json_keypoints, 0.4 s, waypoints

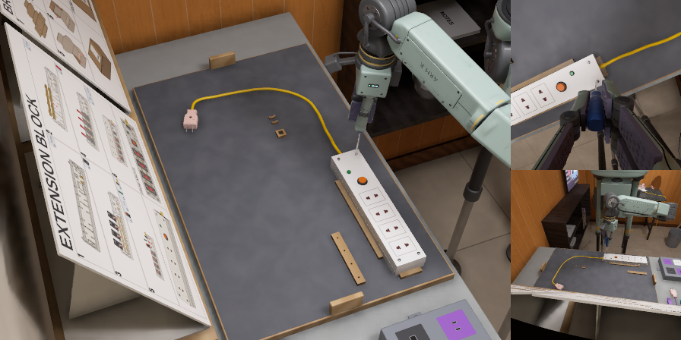R 535 0 152, 8 -1 -100, -37 -93 -2, 13. Base. Camera 972 860 1124, -17 -63 -76, -96 28 -2
{"arm": {"points": [525.1, 1.9, 271.7, 541.1, 16.0, 152.4, 528.9, -15.1, 151.8]}, "base": [0.0, 0.0, 0.000]}

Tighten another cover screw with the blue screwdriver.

{"arm": {"points": [531.9, 8.6, 271.6, 547.3, 2.2, 152.1, 522.7, -3.7, 151.9]}, "base": [0.1, -0.1, 0.000]}
